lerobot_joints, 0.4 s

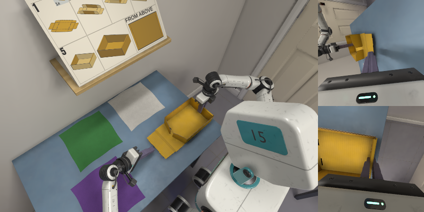R joints 81 62 -66 117 -85 105 60, 392 -276 30, 0 3 -100, -9 -100 -3, 9. L joints 52 55 -46 105 -61 72 -145, 425 99 48, -7 -84 -54, 3 54 -84, 0. Torso joints 192. Base. Camera 183 332 969, 36 -41 -84, -73 -69 2
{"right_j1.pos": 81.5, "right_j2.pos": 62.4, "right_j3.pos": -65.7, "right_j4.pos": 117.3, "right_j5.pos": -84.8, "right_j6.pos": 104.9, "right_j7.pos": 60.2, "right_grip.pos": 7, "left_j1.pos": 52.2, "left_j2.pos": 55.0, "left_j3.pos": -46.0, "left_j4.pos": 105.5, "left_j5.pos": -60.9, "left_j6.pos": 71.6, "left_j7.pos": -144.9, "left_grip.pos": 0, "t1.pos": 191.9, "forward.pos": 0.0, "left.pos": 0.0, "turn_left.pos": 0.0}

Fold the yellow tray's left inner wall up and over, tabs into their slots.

{"right_j1.pos": 79.0, "right_j2.pos": 67.1, "right_j3.pos": -63.7, "right_j4.pos": 117.1, "right_j5.pos": -81.9, "right_j6.pos": 99.9, "right_j7.pos": 55.7, "right_grip.pos": 5, "left_j1.pos": 49.7, "left_j2.pos": 54.8, "left_j3.pos": -46.5, "left_j4.pos": 104.3, "left_j5.pos": -61.9, "left_j6.pos": 71.2, "left_j7.pos": -148.7, "left_grip.pos": 1, "t1.pos": 191.8, "forward.pos": -0.1, "left.pos": 0.0, "turn_left.pos": 0.0}
